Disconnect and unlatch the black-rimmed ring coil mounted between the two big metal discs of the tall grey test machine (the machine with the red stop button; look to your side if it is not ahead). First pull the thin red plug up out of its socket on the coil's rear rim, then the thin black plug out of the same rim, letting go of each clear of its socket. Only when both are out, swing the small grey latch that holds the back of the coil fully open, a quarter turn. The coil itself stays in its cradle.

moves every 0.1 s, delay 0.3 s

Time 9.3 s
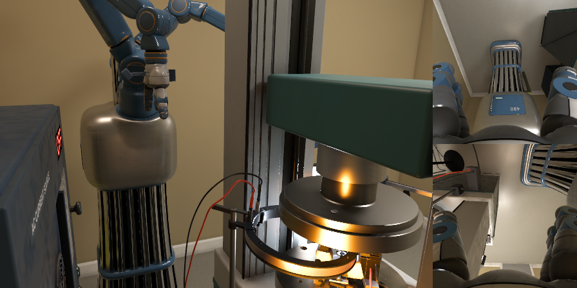C514 R463531477500600500464500593115t500428616i515570617m485570617e404437508 L535530625500600500536500407115t500572616i515429617m485429617e464448637

hold
R502498491500503497500t500505500i500494500m500494500
R505496476499508492500t500509501i500492501m500492501
R507496466499511488500t500506502i500496501m500496501
R507495462499511486500t500500499i500500499m500500499
R507495462499511486500t500502499i500497499m500497499
R508495462499512487500i500497499m500497499
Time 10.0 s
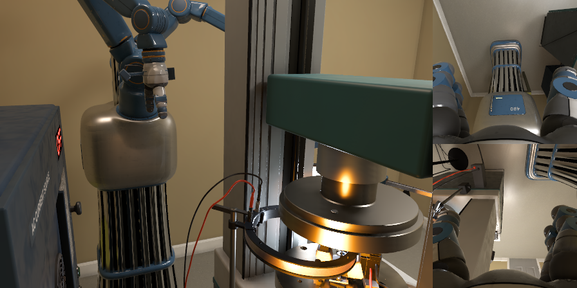C514 R465530468511599499474504597107t500435617i515564618m485564618e402439506 L535530625500600500536500407115t500572616i515429617m485429617e464448637

R508494463499512487500t500503499i500496499m500496499
R508494463499512486500t500503501i500498501m500498501
R508495462499512486500t500510502i500492502m500492502
R508495462499512487500t500502500i500498500m500498500
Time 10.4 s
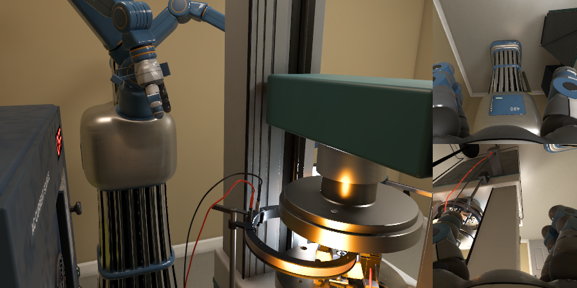C514 R468528453528596495491508599103t500436616i515562618m485562618e399443502 L535530625500600500536500407115t500572616i515429617m485429617e464448637

R508495462498512487500t500506501i500495501m500495501
R508494463498512487500t500507500i500493500m500493500
R508494463499513487500t500496499i500503499m500503499
R508495463499512486500
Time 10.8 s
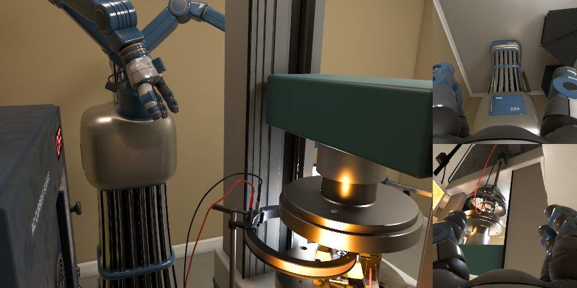C514 R472526436546588487511509599093t500442617i515557618m485557618e395451495 L535530625500600500536500407115t500572616i515429617m485429617e464448637

R508495463498512486500
R508495463498512487500
R508495465499512488500
R507495468499511488500
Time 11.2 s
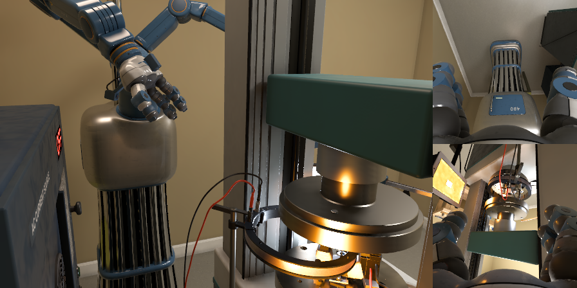C514 R476524420559577476531506595095t500440617i515558618m485558618e393459488 L535530625500600500536500407115t500572616i515429617m485429617e464448637

R505496479499507492500
R502498492
hold
hold
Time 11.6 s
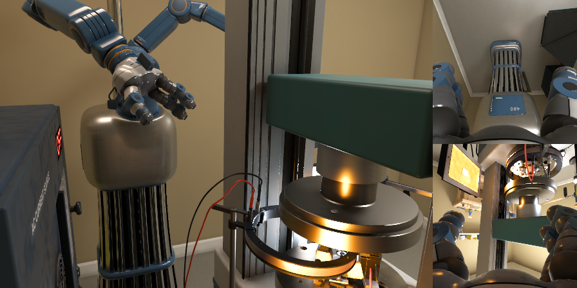C514 R479522405567565465547500589100t500438616i515560618m485560618e394467482 L535530625500600500536500407115t500572616i515429617m485429617e464448637

hold
hold
hold
R500504500e501502501 L499503500e500504500
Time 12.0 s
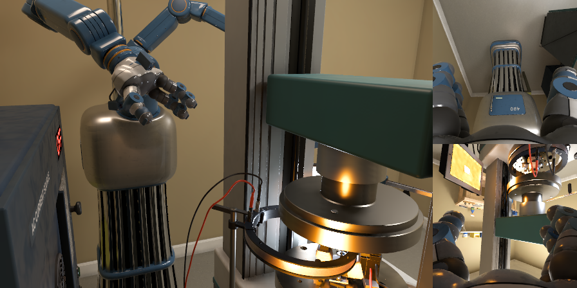C514 R479522404568564464547499588100t500438616i515560617m485560617e394468481 L535530625500600500536500407115t500572616i515429617m485429617e464448637

R500510500e501508501 L499510500e500510500
R500516500e500516501 L500516500e500516500
R500521500e499520500 L500521500e501520500
R500526500e499523499 L500526500e502522500
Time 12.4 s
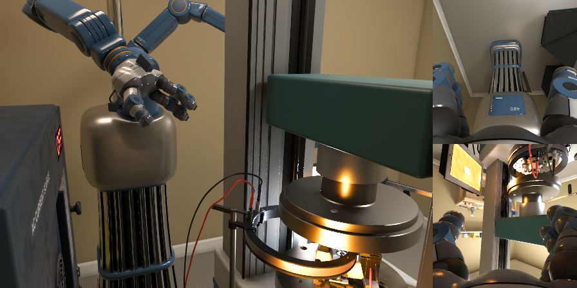C514 R479524404567564464547500588100t500438616i515560617m485560617e395469481 L535532625500600500536500407115t500572616i515429617m485429617e464450637

R500523500e499522499 L500523500e501521500
R500519500e500519500 L500520500e500520500
R499518500e500518501 L500519500e500519500
R499519500e500519500 L500519500e500519500
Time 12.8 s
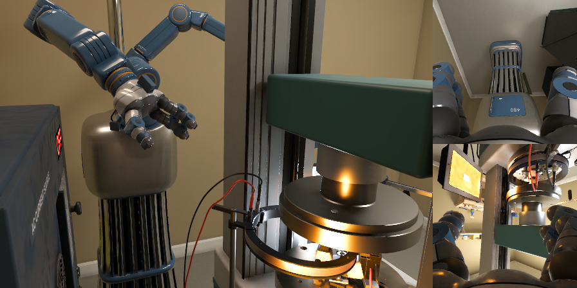C514 R479533404567564464547500588100t500438616i515560617m485560617e394477481 L535541625500600500536500407115t500572616i515429617m485429617e464457637

R500518500e500519500 L500518500e499519500
R500519500e500519500 L499518500e499519500
R500519500e500519500 L499519500e499519500
R500519500e500520500 L500520500e500520500
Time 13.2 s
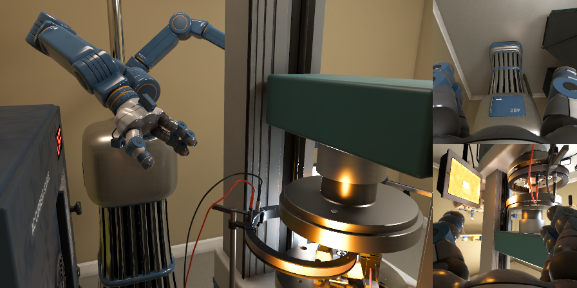C514 R479543404568564464547499588100t500438616i515560617m485560617e394488481 L535551625500600500536500407115t500572616i515429617m485429617e464468637

R500519500e500520500 L500520500e500520500
R500519500e500520500 L500519500e500520500
R500519500e500520500 L500519500e500520500
R499517500e500519501 L500516500e499519500
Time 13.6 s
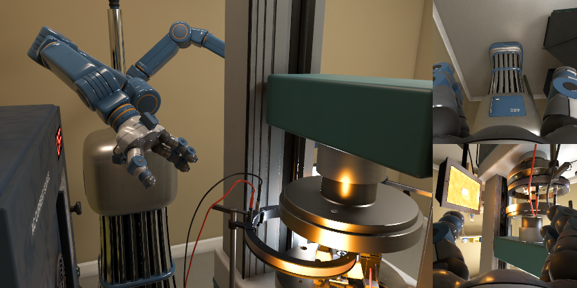C514 R479552404568564464547500588100t500438616i515560617m485560617e394496481 L535560625500600500536500407115t500572616i515429617m485429617e464477637

R499512500e500515502 L500511500e498516500
L500505500
hold
hold
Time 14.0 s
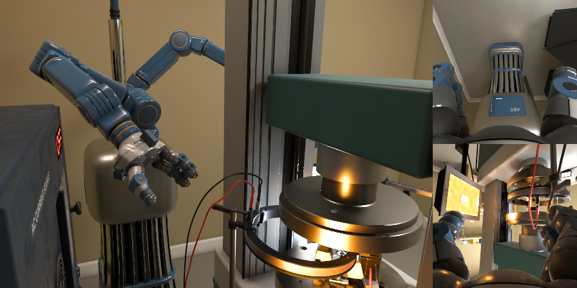C514 R479559404568564464547499588100t500438616i515560617m485560617e394504481 L535567625500600500536500407115t500572616i515429617m485429617e464485637

hold
hold
R509506496500496499500t500501500i500498500m500498500
R517511493500493498500t500507500i500495500m500495500
